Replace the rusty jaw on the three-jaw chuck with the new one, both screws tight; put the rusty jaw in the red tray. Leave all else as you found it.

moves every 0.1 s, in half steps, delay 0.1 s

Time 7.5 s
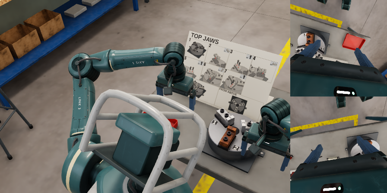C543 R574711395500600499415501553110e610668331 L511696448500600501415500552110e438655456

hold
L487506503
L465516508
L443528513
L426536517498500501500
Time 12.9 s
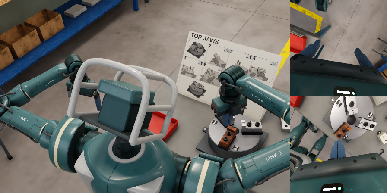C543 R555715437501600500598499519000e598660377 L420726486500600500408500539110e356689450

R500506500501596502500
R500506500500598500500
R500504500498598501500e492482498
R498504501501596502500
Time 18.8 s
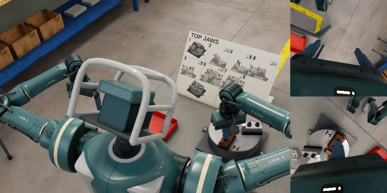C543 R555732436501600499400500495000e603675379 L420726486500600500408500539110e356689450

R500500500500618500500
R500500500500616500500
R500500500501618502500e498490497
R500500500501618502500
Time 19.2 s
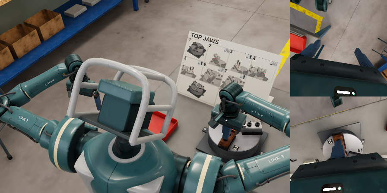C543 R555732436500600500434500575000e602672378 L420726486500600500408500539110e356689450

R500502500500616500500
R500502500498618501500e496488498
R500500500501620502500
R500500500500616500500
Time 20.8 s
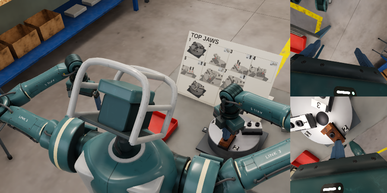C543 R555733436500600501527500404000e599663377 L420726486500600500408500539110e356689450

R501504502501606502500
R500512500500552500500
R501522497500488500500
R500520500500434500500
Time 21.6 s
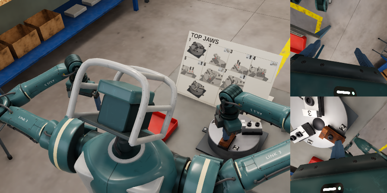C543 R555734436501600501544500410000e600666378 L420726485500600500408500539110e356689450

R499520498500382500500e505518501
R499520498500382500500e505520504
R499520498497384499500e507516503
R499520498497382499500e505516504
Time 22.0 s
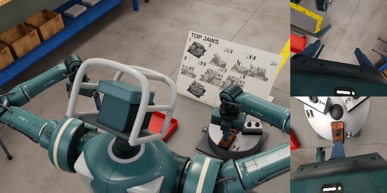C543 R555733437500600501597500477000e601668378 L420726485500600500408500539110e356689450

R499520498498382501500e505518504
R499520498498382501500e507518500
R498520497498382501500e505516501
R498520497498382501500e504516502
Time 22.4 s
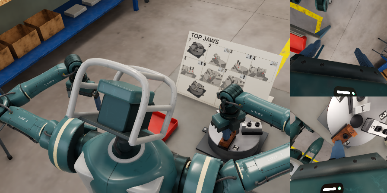C543 R555733437500600501580499561000e602670378 L420726485500600500408500539110e356689450

R498520497498382501500e504516502
R498520497498380501500e504516502
R500520496497384499500e505518504
R500520496497384499500e505518504
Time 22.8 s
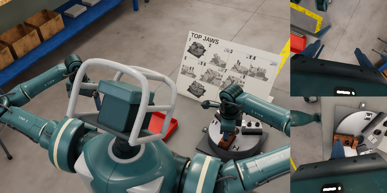C543 R555733437500600501504499600000e602672379 L420726485500600500408500539110e356689450

R500520496497382499500e504514502
R500522496497382499500e502512503
R500520496497380499500e502512503
R500520496496382500500e504514502
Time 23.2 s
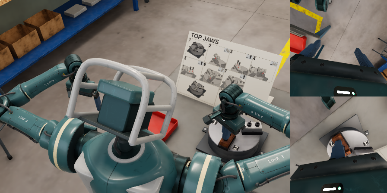C543 R555733437501600501425500566000e603674379 L420726486500600500408500539110e356689450

R501522497497382499500e502514503
R501522497497384499500e504514502
R501522497497390499500e504514502
R501522497497432499500
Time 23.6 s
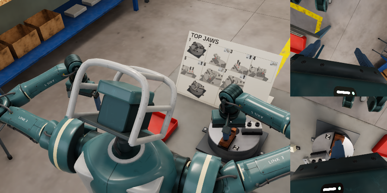C543 R555733437501600501401501485000e603675379 L420726485500600500408500539110e356689450

R501522497498474501500
hold
hold
R501506497
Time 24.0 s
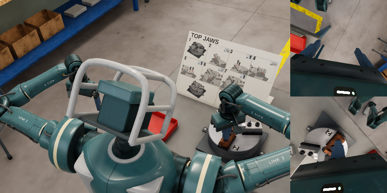C543 R555733437501600501406501466000e603676379 L420726485500600500408500539110e356689450

R501492497498506501500
R501490497498548501500
R499494498500594500500e497488499
R500500500500614500500
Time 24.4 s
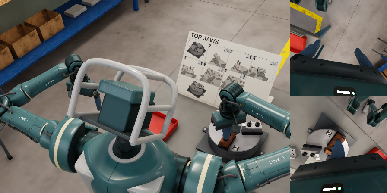C543 R555732436500600500400500491000e603675379 L420726486500600500408500539110e356689450

R500500500500618500500
R500500500501616502500e498490497
R500500500501616502500
R500500500500618500500
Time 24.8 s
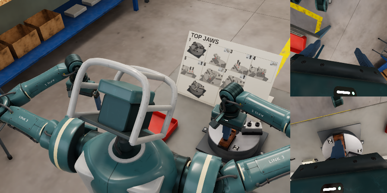C543 R555732436500600500430500572000e603673378 L420726486500600500408500539110e356689450

R500502500500618500500e496488500
R500502500500618500500
R498500501501618502500
R500500500501618502500e496488498
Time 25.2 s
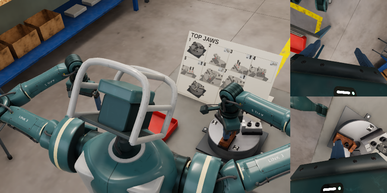C543 R555732436500600500513500599000e602671378 L420726486500600500408500539110e356689450

R500502500500616500500
R500502500500616500500
R501500502501616502500e495486496
R501500502501618502500
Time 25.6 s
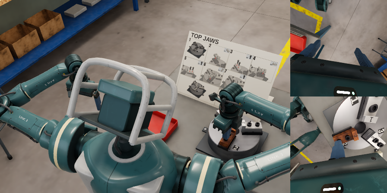C543 R555732436500600500586500552000e601668378 L420726486500600500408500539110e356689450

R500500500500616500500
R500502500500618500500
R500502500501616502500e493482497
R500500500501618502500
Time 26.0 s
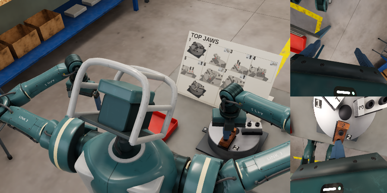C543 R555732436500600500594500465000e600665377 L420726486500600500408500539110e356689450

R500500500500618500500
R500502500498618501500
R500500500501616502500
R500500500500616500500
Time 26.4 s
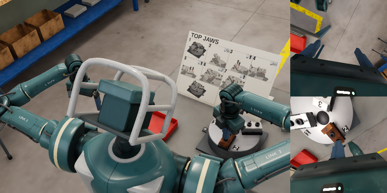C543 R555733436500600500531500405000e599663377 L420726486500600500408500539110e356689450

R500504500498606501500
R500514500500552500500
R500522500500488500500
R500520500500434500500
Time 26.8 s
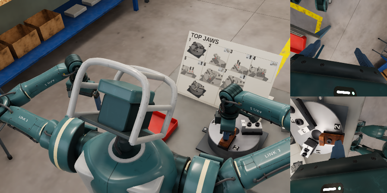C543 R555733436501600501477501403000e599663378 L420726486500600500408500539110e356689450

R500520500498400501500
R499520498497386499500
R499520498499382498500
R499520498498382501500e505518504
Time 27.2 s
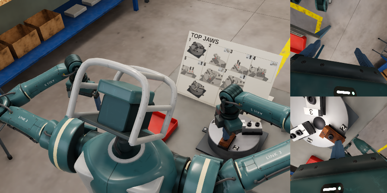C543 R555733436501600501548500412000e601666378 L420726485500600500408500539110e356689450

R499520498498380501500e504514502
R499520498499382498500e505516504
R499520498499382498500e507518503
R499520498498384501500e505520504
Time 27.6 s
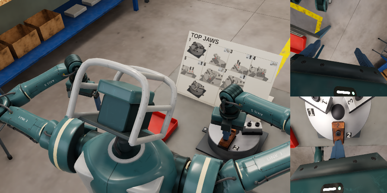C543 R555733437501600501598499482000e601668378 L420726485500600500408500539110e356689450

R499520498498382501500e505518501
R499520498498384501500e505516501
R498520497498382501500e504516502
R498520497498384501500e504516502
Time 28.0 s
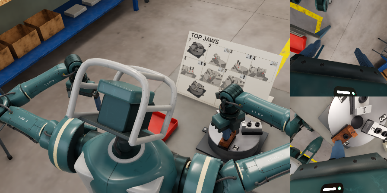C543 R555733437500600501577499564000e602671378 L420726485500600500408500539110e356689450

R500520496497380499500e505518504
R500520496497382499500e505516504
R500520496498382501500e503512501
R500520496498384501500
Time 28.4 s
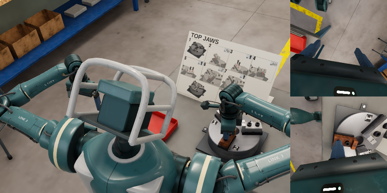C543 R555733437500600501499499600000e602672378 L420726486500600500408500539110e356689450

R500520496497384499500
R500520496497382499500
R501520497497380499500e501514506
R501520497497380499500e500508504
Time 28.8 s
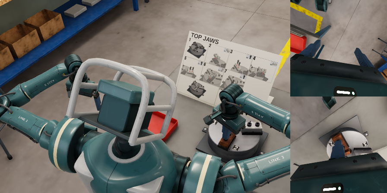C543 R555733437500600501422499563000e603675379 L420726486500600500408500539110e356689450

R501520497497382499500e502510503
R501520497497382499500e504514502
R501520497497390499500e504514502
R501520497497432499500e502510503
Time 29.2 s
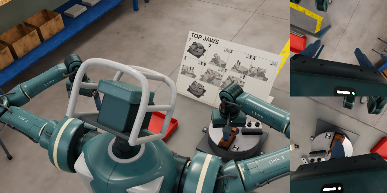C543 R555733437500600500402500481000e603676379 L420726486500600500408500539110e356689450

R501520497498474501500
hold
hold
R501506497
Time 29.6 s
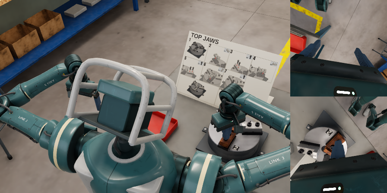C543 R555733437500600500408501462000e603676379 L420726486500600500408500539110e356689450

R501492497498506501500
R501490497500548500500
R499494498500594500500e497490499
R500500500500614500500
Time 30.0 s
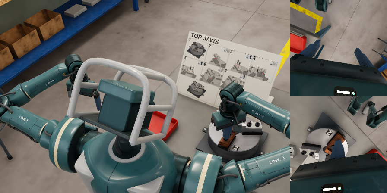C543 R555732436500600500401500487000e603675379 L420726486500600500408500539110e356689450

R500500500500616500500
R500500500501616502500e496488498
R500502500501616502500
R500502500500616500500
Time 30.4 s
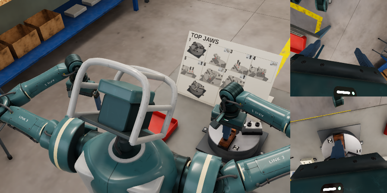C543 R555732436500600500427500569000e603673378 L420726486500600500408500539110e356689450

R500502500498618501500e497490499
R500500500501618502500
R498500501501616502500
R500502500500618500500e497488499
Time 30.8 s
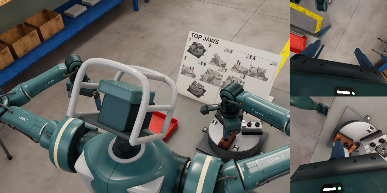C543 R555732436500600500509500600000e602671378 L420726486500600500408500539110e356689450

R500502500500618500500
R500500500500618500500e496486498
R500500500501616502500
R501500502501618502500
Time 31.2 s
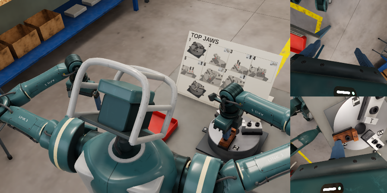C543 R555732436500600500583500555000e601669377 L420726486500600500408500539110e356689450

R500502500498616501500e496486500
R500500500500618500500
R500500500500618500500
R500502500500618500500e495484499
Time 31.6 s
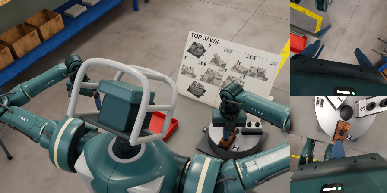C543 R555732436500600500595500470000e601666377 L420726486500600500408500539110e356689450

R500502500500618500500
R500500500501618502500
R500500500501618502500e495484499
R500500500500618500500e497492502
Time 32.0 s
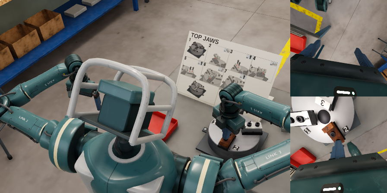C543 R555732436500600501535500406000e599663377 L420726486500600500408500539110e356689450

R500502500500606500500
R501514502500552500500
R500524500500488500500
R500522500498434501500
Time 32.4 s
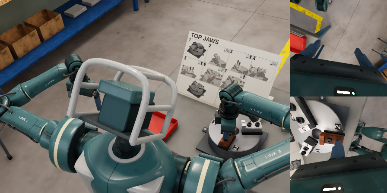C543 R555733436501600501481501402000e599663378 L420726486500600500408500539110e356689450

R500522500497400499500
R499522498497386499500
R499522498498384501500e507518503
R499522498498382501500e505516501
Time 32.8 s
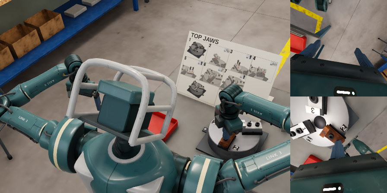C543 R555733436501600501551500414000e601666378 L420726485500600500408500539110e356689450

R499522498498380501500e505518504
R499522498497380499500e507516503
R499522498500380500500e505518504
R499522498498384501500e507520503
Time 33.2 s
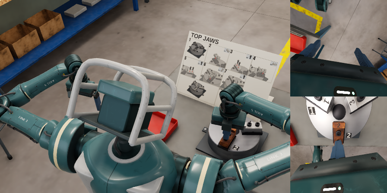C543 R555733437501600501599500486000e601669378 L420726485500600500408500539110e356689450

R498522497498384501500e503518505
R498522497498382501500e504516502
R498522497498382501500e505520504
R498522497497382499500e507518503
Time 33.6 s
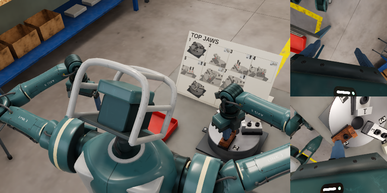C543 R555733437500600501574499567000e602671378 L420726485500600500408500539110e356689450

R500522496497380499500e505516501
R500522496498382501500e502516503
R500522496496384500500e505514501
R500522496497380499500e503516505
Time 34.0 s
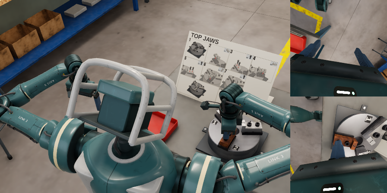C543 R555733437500600501495499600000e602673378 L420726486500600500408500539110e356689450

R500522496497382499500e501514506
R500522496497384499500e504514502
R500522496497382499500e502514503
R501522497497380499500e504514502
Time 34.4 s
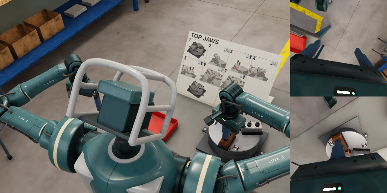C543 R555733437500600501420500560000e603674379 L420726486500600500408500539110e356689450

R501522497497382499500e503518505
R501522497497382499500e502512503
R501522497497390499500
R501522497497432499500
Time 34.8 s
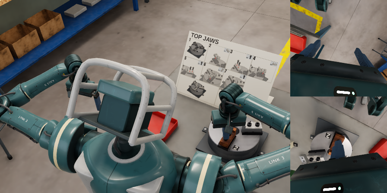C543 R555733437501600501403501476000e603676379 L420726485500600500408500539110e356689450

R501522497498476501500
R501522497498494501500
hold
R501520497
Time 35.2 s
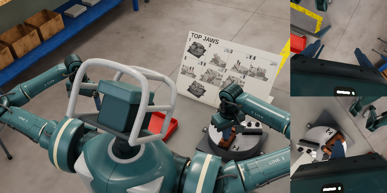C543 R555733437501600501409501458000e603676379 L420726485500600500408500539110e356689450

R501506497
R501492497498506501500
R501490497498546501500
R500494500500590500500e499488498
R498500501500608500500
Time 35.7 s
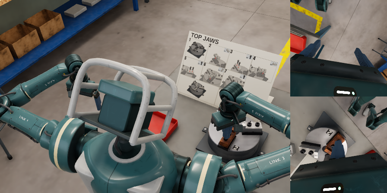C543 R555731436500600499402500481000e603675379 L420726486500600500408500539110e356689450

R500500500500610500500
R500500500501610502500e496490498
R500500500501614502500
R500502500500612500500
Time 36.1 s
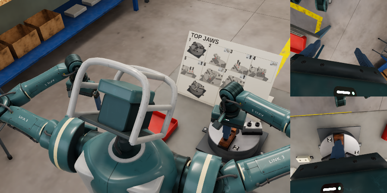C543 R555731436500600500421500562000e603673378 L420726486500600500408500539110e356689450

R500502500500610500500e497490499
R500502500500612500500
R500500500501612502500
R500500500501610502500e496490498
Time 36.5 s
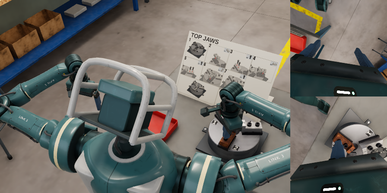C543 R555731436500600500495500600000e602672378 L420726486500600500408500539110e356689450

R500502500498612501500
R500502500500610500500
R500502500500612500500e496488498
R500500500501610502500
